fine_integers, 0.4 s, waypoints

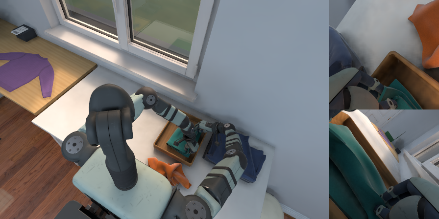R 595 -96 39, 7 29 -95, 1 96 29, 0, tips 16 42 100, 20 50 106, 5 48 105, -11 43 102. L 440 -90 39, 1 31 -95, 0 95 31, 1, tips 15 -35 103, 16 -51 107, 1 -46 105, -10 -42 102. Base. Camera -53 -147 1028, 55 25 -80, 49 -87 7
59512,-9556,3902,230,30430,4579,0,1597,4161,10021,1957,4995,10596,536,4776,10511,-1079,4263,10212,44006,-9011,3900,10,30979,4903,105,1480,-3506,10319,1637,-5100,10671,128,-4642,10522,-1045,-4169,10248,0,0,0

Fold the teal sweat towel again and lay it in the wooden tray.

59466,-9715,3994,216,30561,3726,1604,1191,2274,10528,1665,5045,10492,304,5157,10495,-1079,5149,10204,43972,-9338,3924,41,31129,4038,1094,1247,-2648,10535,1797,-4930,10488,322,-5125,10551,-1050,-5000,10245,1,2,1
